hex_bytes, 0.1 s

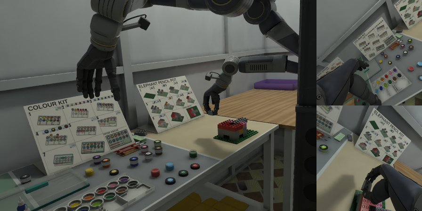R 229 282 1101, -1 100 -5, -49 4 87, 26, tips 15 25 124, 24 66 126, 6 66 125, -10 43 56, -22 42 51. L -149 92 629, 0 100 0, 66 0 -75, 96, tips 15 12 123, 21 -106 124, 4 -106 125, -13 -107 122, -28 -104 102. Base. Camera 422, -2 21 98, 100 9 0

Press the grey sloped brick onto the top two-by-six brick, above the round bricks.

6E78427DB8377EA7DEE26800800800800800800800800800800800800800800800800800800800800800000800800800800800800800800800800800800800800800800800800
